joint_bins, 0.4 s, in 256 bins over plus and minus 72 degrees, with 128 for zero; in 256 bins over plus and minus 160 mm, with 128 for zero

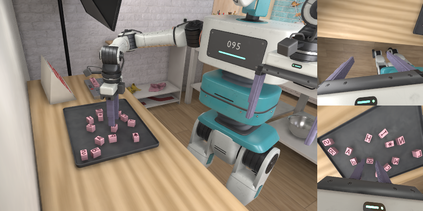R joints 68 57 -71 108 -101 94 96, 437 -281 55, 0 0 -100, -74 -68 0, 42. L joints 105 63 -71 132 118 -108 77, 290 241 255, 0 0 -100, 4 -100 0, 128. Torso joints 388. Base. Camera 810 375 530, -60 -64 -48, -75 66 6

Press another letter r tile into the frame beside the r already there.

128 127 128 128 127 128 129 84 128 128 128 128 128 128 128 255 128 128 128 128
